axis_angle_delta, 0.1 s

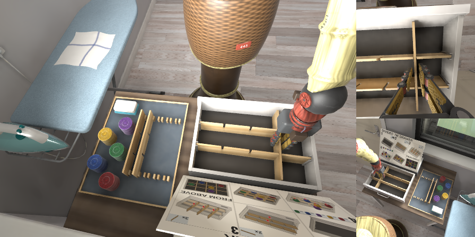R 590 -11 64, 0 0 -100, 39 92 0, 20. Camera 773 -332 728, -49 1 -87, 22 97 -11

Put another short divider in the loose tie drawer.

position: 0.0 0.1 0.1; rotation: -0.32 -0.92 0.21 0.1
